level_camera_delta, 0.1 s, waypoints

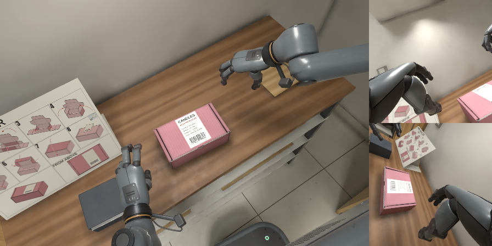R 117 658 487, -4 99 9, -95 -7 31, 73, tips 16 2 123, 28 91 125, 6 91 124, -13 40 66. L -164 662 247, -7 68 73, 31 71 -63, 62, tips 16 -8 124, 27 -86 125, 6 -86 125, -13 -40 67. Base. Camera 858, -7 88 48, 100 7 0

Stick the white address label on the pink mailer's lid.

done
